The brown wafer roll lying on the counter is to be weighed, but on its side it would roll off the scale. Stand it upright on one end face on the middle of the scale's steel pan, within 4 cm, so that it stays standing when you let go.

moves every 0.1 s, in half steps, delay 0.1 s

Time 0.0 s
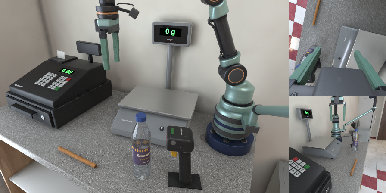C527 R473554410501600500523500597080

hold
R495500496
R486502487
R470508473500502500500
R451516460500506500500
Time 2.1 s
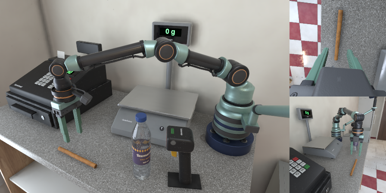C527 R440608383500600500549500587044

R498500501500500500486
R498508501
R498518501
R495536503
R492552506
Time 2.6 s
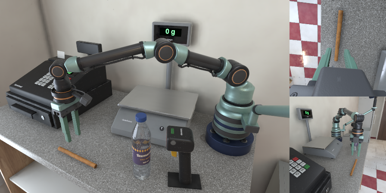C527 R440610383500600500549500587030

R494560506
R495558503
R496548502
R498538501
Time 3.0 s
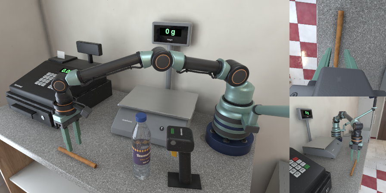C527 R438623384501600500549500587030

R500526500
R500516500
hold
hold
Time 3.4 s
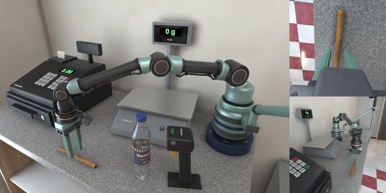C527 R438627384500600500549500587030

hold
R498508501
R496518502
R498522501
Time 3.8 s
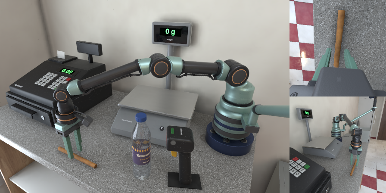C527 R438629384500600500549500587030

R498522501
R498516501
R500510500
hold
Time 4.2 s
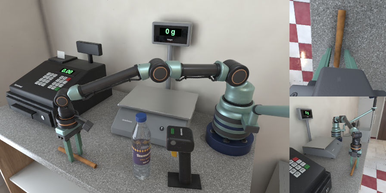C527 R438633385500600500549500587030

hold
R500500500500500500486
hold
hold
hold
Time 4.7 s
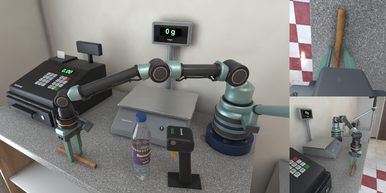C527 R438633385500600500549500587016

hold
hold
hold
R500500500500500500497
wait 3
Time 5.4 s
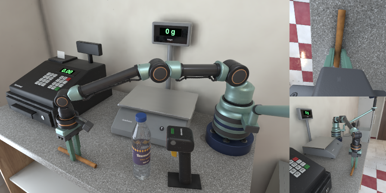C527 R438633385500600500549500587014

hold
R500490500
R504478503499500503500
R510460510
R520446521500500504500
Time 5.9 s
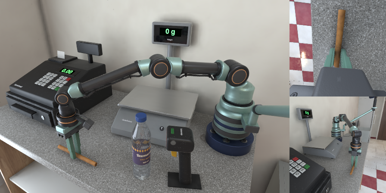C527 R439627386499600500549501587014

R530436531499500507500
R540430540498500510500
R551428548498500510500
R561426558501498511500
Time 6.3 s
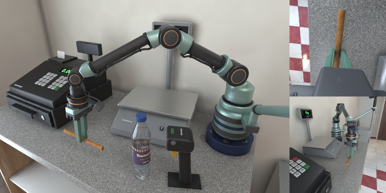C527 R447613394492600499549505587014

R567426566501496511500
R570428571501496511500
R570434576504496512500
R568442581505494513500
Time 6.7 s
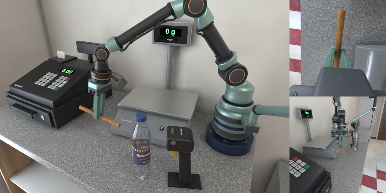C527 R461598408482598500546508589014

R566452589507494517500
R562462594510494519500
R554476596512496523500
R547488597516496521500
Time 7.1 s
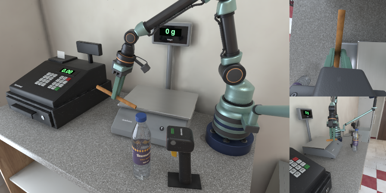C527 R475589429464593507540509591014

R542498595518496520500
R535506590519498519500
R532514585518502517500
R531518579515506515500
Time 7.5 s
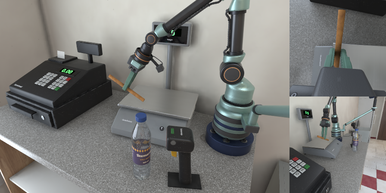C527 R481591444453587517539503592014

R526520570512510514500
R525522564510512515500
R525526559510514515500
R523528556510514515500
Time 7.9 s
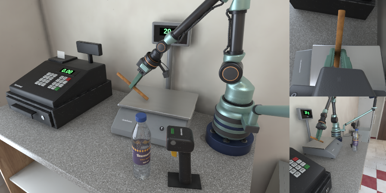C527 R487595457445579528546501589014

R520530550510512515500
R520532546510512515500
R518526538508510514500
R514516526505508509500
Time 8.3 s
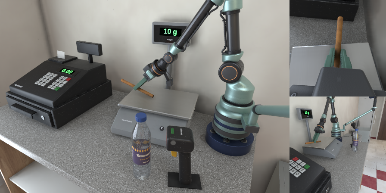C527 R490602466440570538553500585013

R508508516503504505500
hold
R501500502500500500500
hold
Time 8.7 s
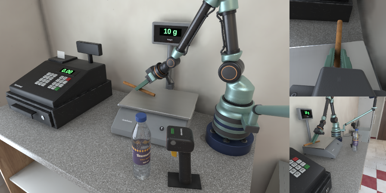C527 R492603468439569540555500583013

hold
R500498500498500496500
R504494498496500493500
R509486495490500485500
R517478489484500474500
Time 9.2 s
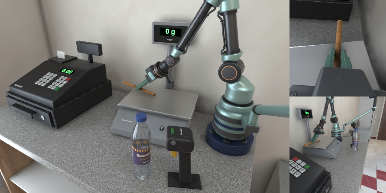C527 R492602468442572538555500584013

R522472486477500465500
R526466481473500458500
R532464479470500453500
R535464477466500450500
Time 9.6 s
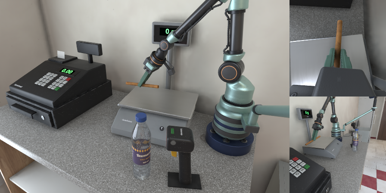C527 R497595465464590524555500584013

R537466476465500448500
R537468476465500448500
R537472476465500448500
R537474476465500446500
